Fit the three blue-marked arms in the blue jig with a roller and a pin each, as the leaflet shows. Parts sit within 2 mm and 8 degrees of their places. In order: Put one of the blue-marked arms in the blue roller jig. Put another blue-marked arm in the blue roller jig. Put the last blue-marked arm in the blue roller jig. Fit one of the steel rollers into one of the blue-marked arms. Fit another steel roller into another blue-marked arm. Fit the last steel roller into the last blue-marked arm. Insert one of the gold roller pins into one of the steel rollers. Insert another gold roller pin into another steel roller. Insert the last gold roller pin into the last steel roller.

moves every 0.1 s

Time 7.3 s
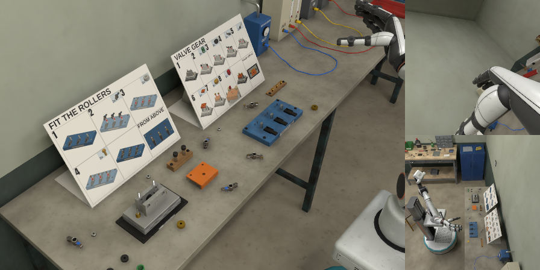C542 R618667570414501551548464580136t521485675i530648677m506649678r482650673l460647646e644637421

hold
Ri499500500m500498500
Ri497500500m500473498r500485502l500497502
Ri494500500m501437479r501441491l502469509
Ri493500499m502423446r502416458l509424494
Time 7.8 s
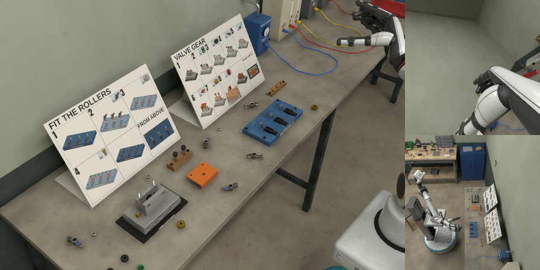C542 R618667570414501551547464580119t521485675i525648677m506601666r483608670l461627654e644637421

Rm503444439r503429424l511414454
Rm502477456r501468434l506446433
Rm501495483r501494465l502485452
Rm500499491r501500492l500502479
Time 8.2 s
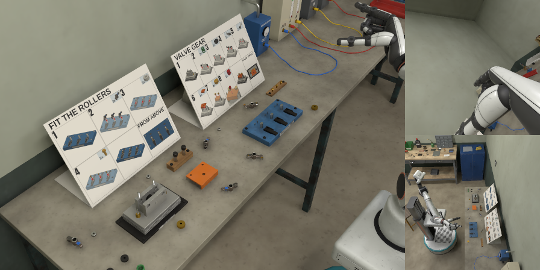C542 R618667570414501551548464580097t521484675i522643678m509562611r485557596l469555591e644637421

Ri499501500m500500494r501500497l501501494
Rt500506501i499496500l501500495
Rt500511501i500490500
R499501499t500513501i500488500
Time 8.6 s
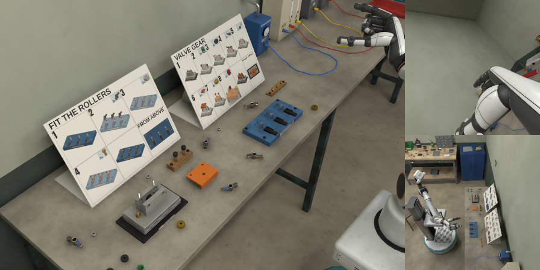C542 R618667570414501551548464580085t522493676i521635678m509562606r486557594l470555585e644637421

Rt500513500i500489500
R500500500t500512500i500488500
Rt500513500i500488500
Rt500513500i500489500
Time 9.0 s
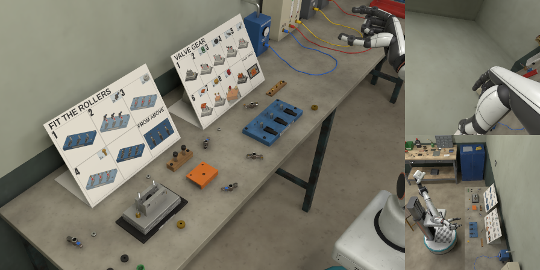C542 R618668570414501551548464580061t522509677i521620678m509562606r486557594l470555585e644637421

Rt500512500i500488500
Rt500511500i500488500
Rt500510500i500488500
Rt500510500i500488500
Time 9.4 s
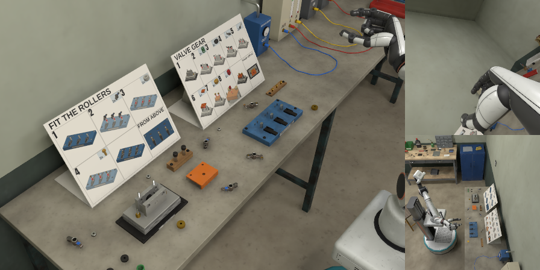C542 R618668570414501551548464580040t522523677i522606678m509562606r486557594l470555585e644637421

Rt500509500i500488500
Rt500510500i500488500 B500501500
Rt500510500i500494500 B500508500
Rt500511500i500496500 B500520500
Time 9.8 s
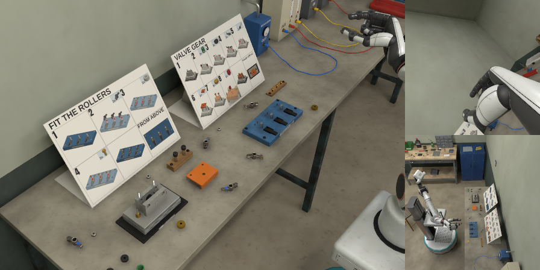C542 R617668569414501551547464580022t522535677i522594678m509562606r486557594l470555585e643637420

Rt500501500i500495499m500500499 B500534500
Rt500503499i500491498m500500496r500501497l500501497 B499545500
Rt500503500i500499500m500500501r500501500l500501500 B499554500
Rt500504500i500499500m500500501 B500558500
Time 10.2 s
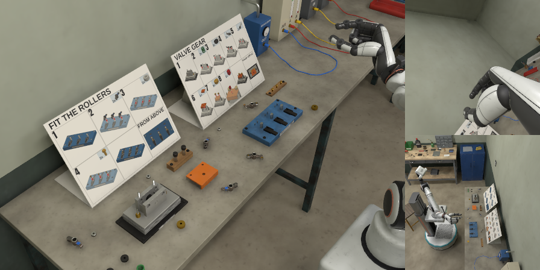C542 R602668553414501551547464580015t522539676i522589678m509562604r486557592l469556584e630637407

Rt500506499i500497499m500500499r500500499l501500499 B500561500
Rt499500500i499501500m500500501r500500501l501500500 B499560500
Ri499503500m500500501 B499555500
Rt500498501i499505501r500500502 B500549500
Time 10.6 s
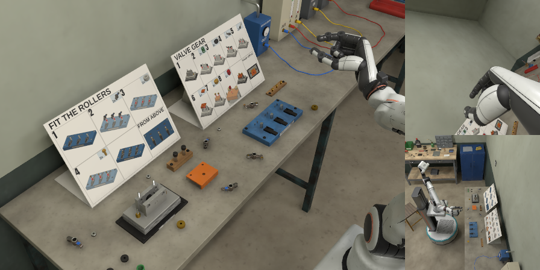C542 R584667534414501551548464580014t521541676i522591678m509562605r486557594l470556584e612637388

B500539500
B500527500
B500513500
hold
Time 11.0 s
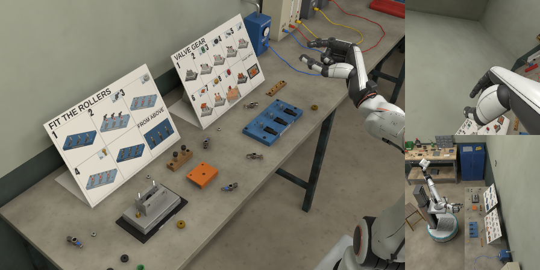C542 R578667527414501552548464580015t521540677i521592678m509562605r486557594l470556584e604637379

hold
hold
hold
R500501500
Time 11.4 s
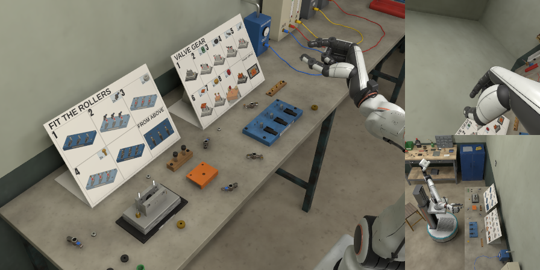C542 R578668527414501551548464580015t521540677i521592678m509562605r486557594l470556584e604637379

R500505500e500505500
R500511500e500512499
R500517500e500518500
R500522500e500519502
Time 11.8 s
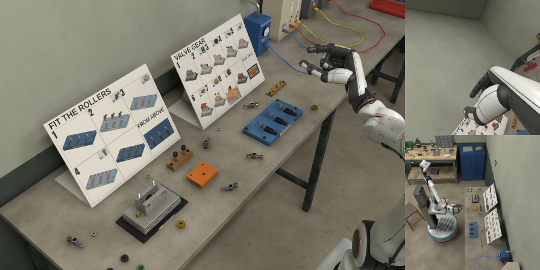C542 R578674527414501551547464580015t521540677i521592678m509562605r486557594l470556584e604642379

R500525500e501520503
R500523500e500520502
R500522500e500521500
R500521500e500521500
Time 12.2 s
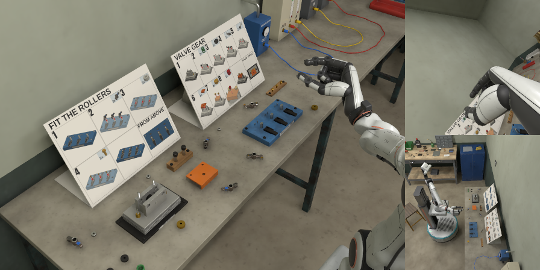C542 R578684527414501551548464580015t521540677i521592678m509562605r486557594l470556584e604651380

R500520500e500520500
R500520500e500520499
R500519500e500520499
R500520500e500520499
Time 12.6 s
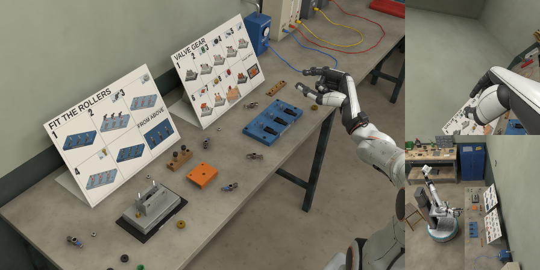C542 R578693527414501551548464580015t521540677i521592678m509562605r486557594l470556584e604660380

R500520500e500520500
R500518500e500520498
R500513500e499521495
Re500513496
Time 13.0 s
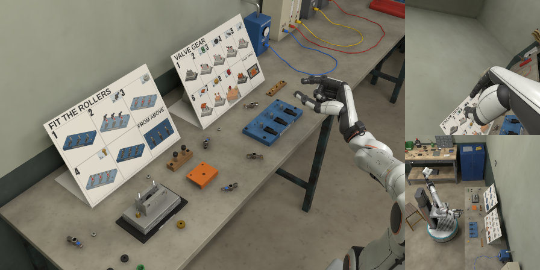C542 R578700527414501551547464580015t521540677i521592678m509562605r486557594l470556584e604669379

hold
R500499500
hold
hold
R495502499499498499500
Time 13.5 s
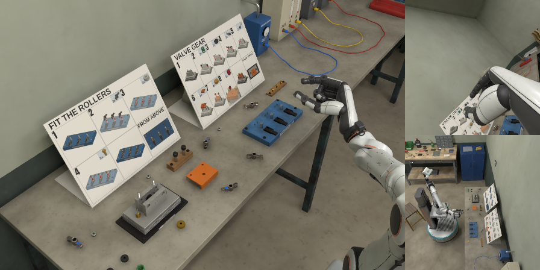C542 R578700527414501551548464580015t521540677i521592678m509562605r486557594l470556584e604669379

R488505498499496497500
R481508496499494495500
R474511494498492493500
R467513491497489491500
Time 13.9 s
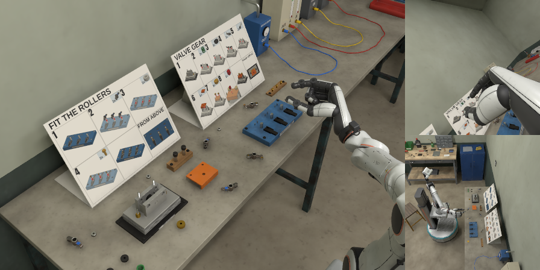C542 R569704525410508543538463585015t521540677i521592678m509562605r486557594l470556584e605669380

R464516489496487490500
R464518487496487489500
R466519485496487489500
R467519483497487488500
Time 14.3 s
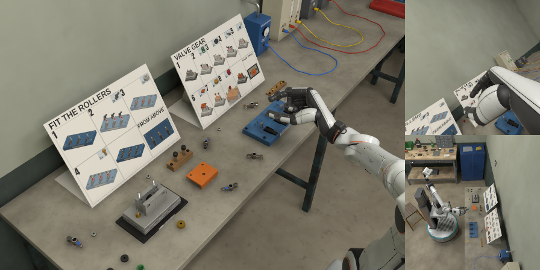C542 R553712519406525525515464592015t521540677i521592678m509562605r486557594l470556584e607669381

R469520483497487487500
R472520482497487487500
R475520481498487487500
R477519481498488487500
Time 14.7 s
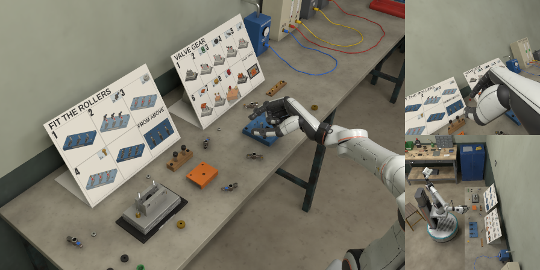C542 R540722510410543505490467594015t521540677i521592678m509562605r486557594l470556584e609668383

R479519481498488487500
R482520480499488486500
R485519481500489486500
R487519481500489486500
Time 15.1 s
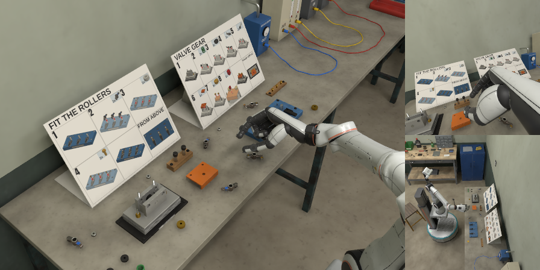C542 R533732501421560490468473591015t521540677i521592678m509562605r486557594l470556584e611668384

R489518482500488486500
R492518483500489486500
R493518484501489486500
R495517485502489486500
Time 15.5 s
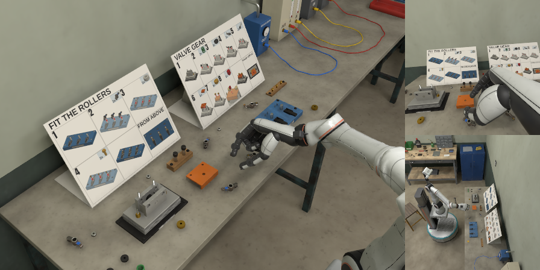C542 R529741492438576478448482584015t521540677i521592678m509562605r486557594l470556584e612668387

R497516487503490486500
R499518488503490486500
R501520489503490486500
R502521492503492489500
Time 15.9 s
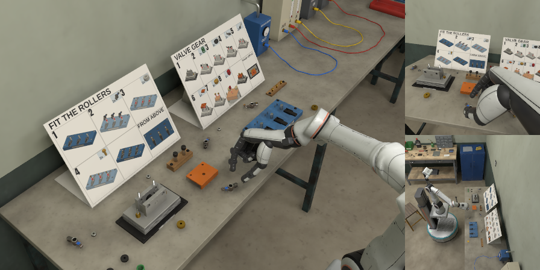C542 R529750487460588474433492574015t521540677i521592678m509562605r486557594l470556584e613667389

R501521495503494492500
R501517498502497495500
R501511499
R501506500
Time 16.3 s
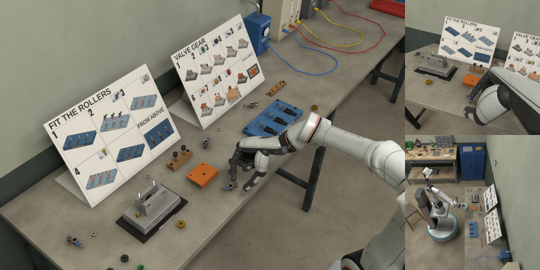C542 R530758485469591474429495570015t521540677i521592678m509562605r486557594l470556584e612667392

R500503500
R500501500
hold
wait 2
R500500500500499500500
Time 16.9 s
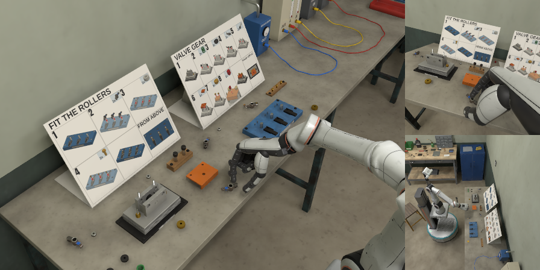C542 R530759485468591474429495570015t521540677i521592678m509562605r486557594l470556584e612667392

hold
hold
R501499500
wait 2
R498501502
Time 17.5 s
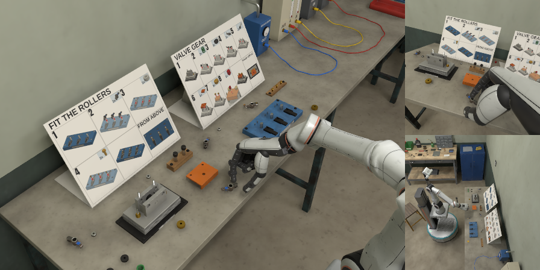C542 R530759485469591474428495569015t521540677i521592678m509562605r486557594l470556584e612667393

R496503505
R493505508
R491508510
R490511512
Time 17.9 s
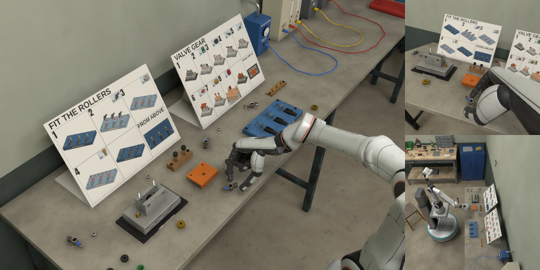C542 R527761489469591474428496569015t521540677i521592678m509562605r486557594l470556584e610666398

R490513512
R493512508
R497509504
R500506501
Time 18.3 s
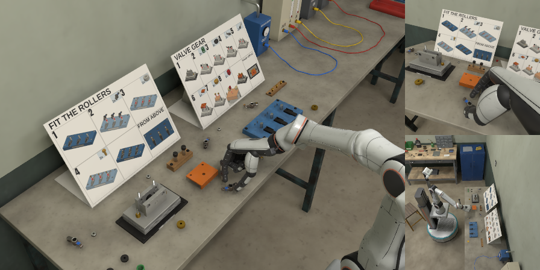C542 R524767493469591473428496569015t521540677i521592678m509562605r486557594l470556584e607666405

R501505500
R500504500
R500504499
R501504499
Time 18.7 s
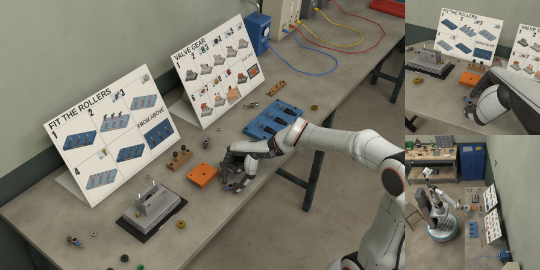C542 R524769493469591474428495569015t521540677i521592678m509562605r486557594l470556584e607666406

R501503499
R500501500
hold
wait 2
Rt499506500i500496500
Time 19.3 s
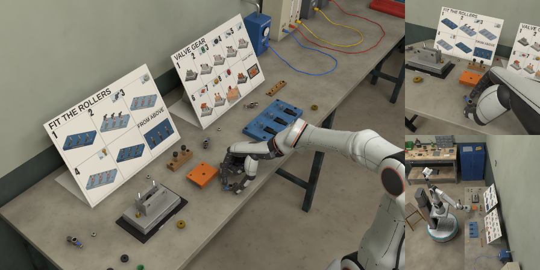C542 R524770493469591474428495569015t522541677i521592678m509562605r486557594l470556584e607666406

hold
Rt499506500i500495500
Rt500505500i501495500
Rt500505500i501495500
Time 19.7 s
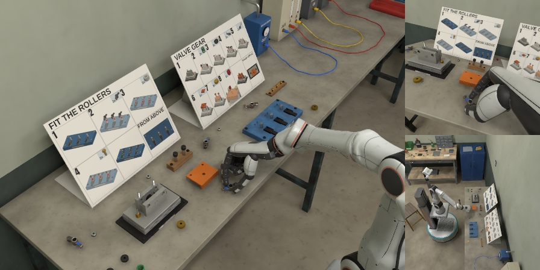C542 R524770492469591474428495569005t522547677i522586678m509562605r486557594l470556584e607666406

Rt500505500i501495500
Rt500502499i500499499
Rt500505498i500495498m500500498r500500498l500500499
Rt500508497i501493497m500499495r500500496l500500496
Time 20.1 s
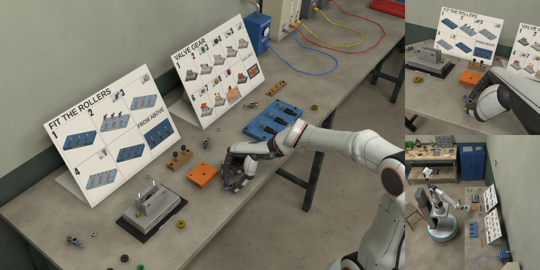C542 R524770492469591474428495569003t522549677i522584678m509562604r486557593l470556584e607666406

Rt500506498i501495499r500500496l501500496
Rt500503499i501497499m500500495r500500496l501501496
Rm500500496r500500496l500501497
R501498500i500497499r500501497
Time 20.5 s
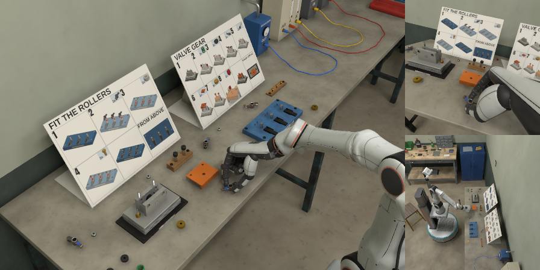C542 R524770492469591474428495569003t522549676i523584678m509562598r486557587l470557579e607666406

R501496500m500501498r500501498
R500493500
R500489500
R502484502500503500500
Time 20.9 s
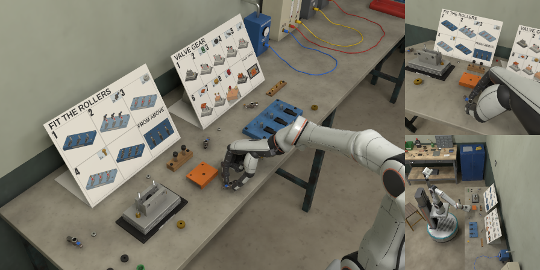C542 R524766493469591474429495570004t522549676i523585678m509563597r486558586l469557578e607666405

R505477507500509500500
R510473516500514500500
R515471528500517500500
R518474538500517500500t500505499i500495499m500500498r499501498l501500499
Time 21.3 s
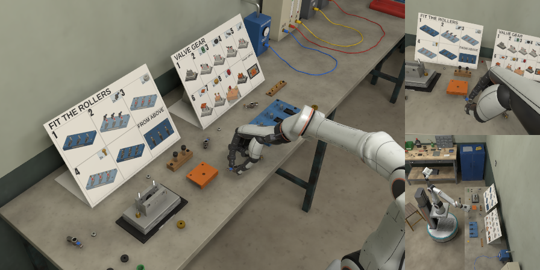C542 R529755502463591481446495584004t522549676i523585678m509563597r486558586l469557578e610666398

R521479544500518499500t501506499m500500497r499501497l501501498
R522486545501518499500t501507498i501494498m500500496l500501497
R522490545501518499500i501493498m500500496r500501497l500501497
R522493546501518499500t501507498m500501496r500501497l500501497
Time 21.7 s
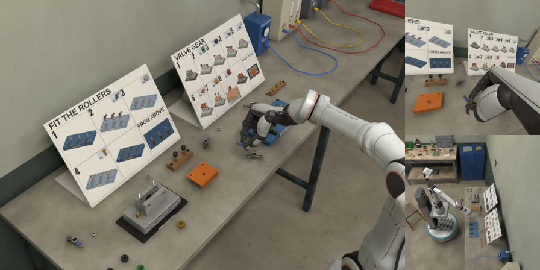C542 R538748523460591491471496596003t522549676i522584678m509563592r486559583l469558575e608666402

R522496546501518499500m500501497r500501497
R522498546501518499500m500501498r500502498l500501498
R522500548501519499500
R521504546501519499500
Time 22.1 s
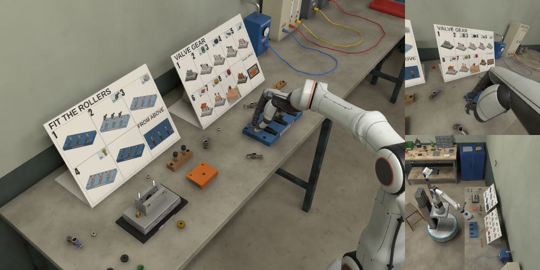C542 R548748544459591502498497600004t522549676i522584678m509564590r486561580l469559573e606666412

R522508546502519499500
R519511540502517499500
R515513531502516499500
R509512519501513499500
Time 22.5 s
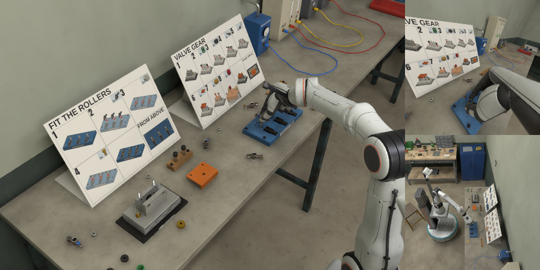C542 R556753560461591512522496598004t522549676i522584678m509564590r486561580l469559572e603668422

R505509509501510499500
R503507504501508499500
R501505500501505499500
R500503499501503499500t501506499i501495499r499500499
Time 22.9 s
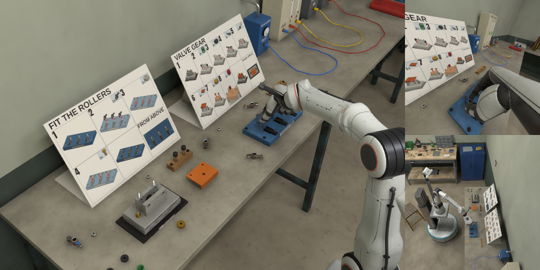C542 R556756562463591516531496595004t522549676i522584678m509564590r486561580l469559572e602668424

Rt501503499i500497499m500499501r500499501l501499501
Rm500499503r500499503l501499503
Rt501503499m500499505r500499504l501498504
Rr500499503
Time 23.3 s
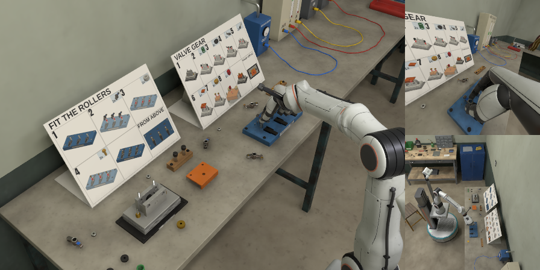C542 R556756562463591517532495595004t522549676i522585678m510563594r486560584l469558576e602668424

hold
Rm499499502r500499502l501500501
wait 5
R501498499
hold
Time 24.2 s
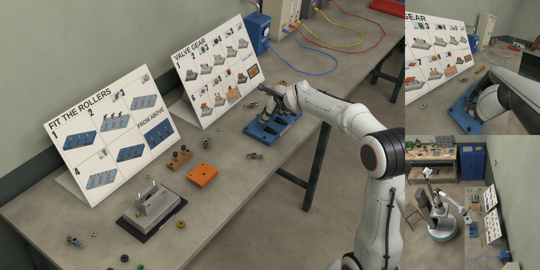C542 R557756562463591517532495595003t522549676i522585678m509562596r486559586l470557577e602668424

hold
R500499499
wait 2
R499501499500502500500
R498503499499504500500
R498503499499504500500
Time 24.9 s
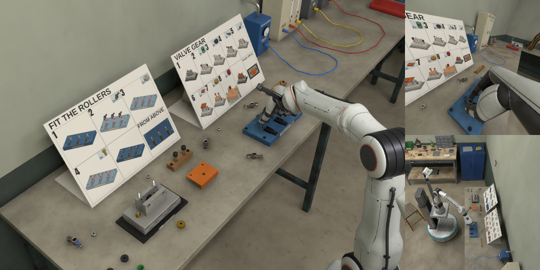C542 R556757562464592517535496594003t522549676i522585678m509562596r486559586l470557577e601668425

R499503499
R500503499500501500500
R500503499
R500504499
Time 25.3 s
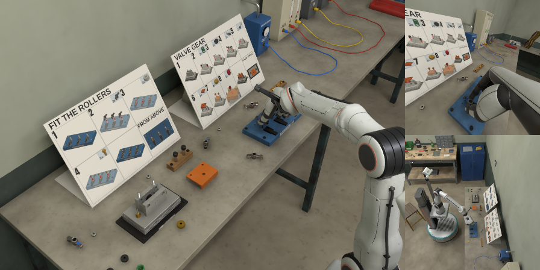C542 R556758562464592518537496593003t522549676i522585678m509562596r486559586l470557577e601669425

R501505499
R501506500
R501507499
R500506499
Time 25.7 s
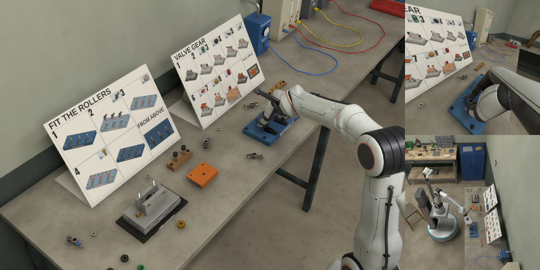C542 R556761562464592518537496593003t522549676i522585678m509562596r486559586l470557577e601669426

R500505499
R500504499
R500502499
hold
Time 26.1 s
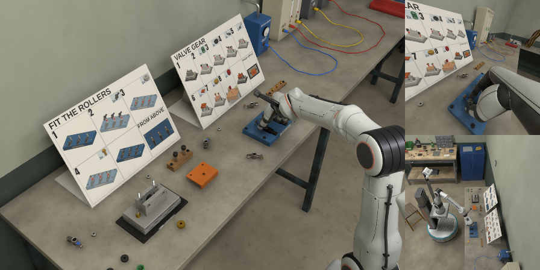C542 R556763562464592518537496593003t522549676i522585678m509562596r486559586l470557577e600669427

hold
hold
R501501499t500501500i500498500
R501502499t500499500i500499500
Ri500501500
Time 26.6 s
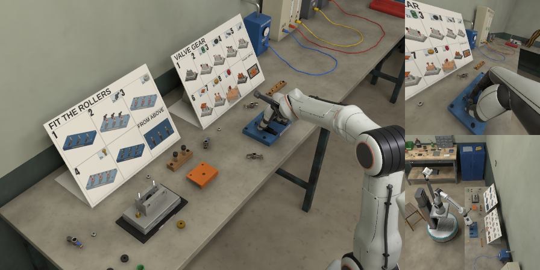C542 R556764562464592518537496593004t522548676i522585678m509562596r486559586l470557577e600669427

Rt500498500i500502500
Rt500498500
Rt500497500i499503500
R500496500t500494500i499505500m500500503r500500503l500499502
R500493500m500499505r500498504l501498504
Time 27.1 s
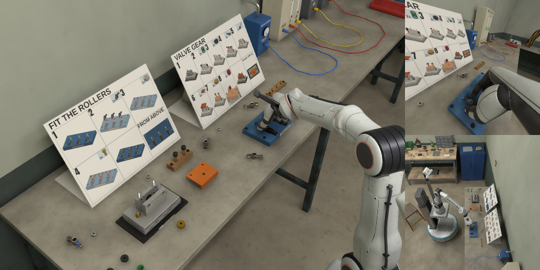C542 R556763562464592518537496593011t522543676i522590678m509562598r486558587l469557578e600669427

R500488499m500498505r500498505l501498504
R498485498500501500500m500499504r500499504l501499503
R488483495500506500500i500501500m500500503r500500503l500500503
R478484491500511501500m500501503r500500503
